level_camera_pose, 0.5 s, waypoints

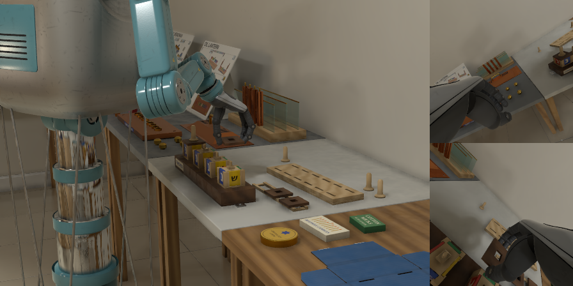R 34 432 1840, 0 100 0, 94 0 35, 49, tips 16 11 124, 21 75 125, 4 75 126. L -373 336 2196, 12 99 -9, -85 5 -52, 12, tips 15 -33 124, 21 -60 126, 4 -61 125. Base. Camera 553, -1 23 97, 100 3 0
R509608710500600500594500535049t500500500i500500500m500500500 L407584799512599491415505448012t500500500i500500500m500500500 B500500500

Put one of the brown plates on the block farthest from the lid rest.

R490611724500600500595500532035t501515498i500491498m499494498 Lt500501500i500499500m499501500
